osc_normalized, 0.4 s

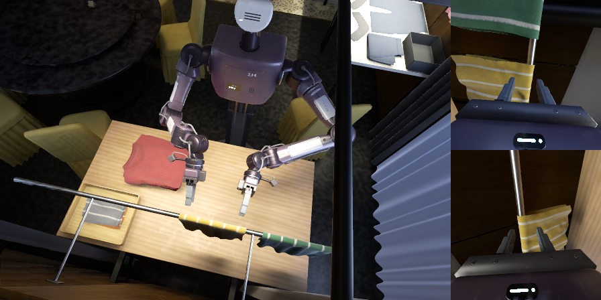R 662 -92 1323, 87 7 -50, -50 0 -87, 45. L 654 105 1298, 99 -8 -9, 9 0 100, 45. Base. Camera 905 52 2265, -45 -6 -89, -21 98 4

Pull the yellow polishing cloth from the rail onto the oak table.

[0.139, 0.008, 0.028, 0.001, 0.273, -0.001, 0.18, 0.129, 0.008, 0.038, 0.000, 0.000, 0.000, 0.18, 0.000, 0.000, 0.000]
